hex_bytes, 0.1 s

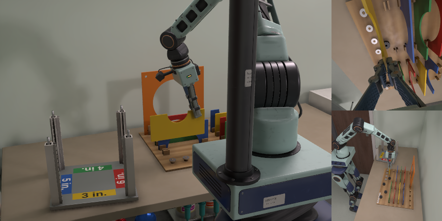R 94 523 1457, 27 96 10, -31 -1 95, 4. Base. Camera 696, -1 33 94, 100 2 0

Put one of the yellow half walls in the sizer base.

8C076071D8097F5826FF4800800800
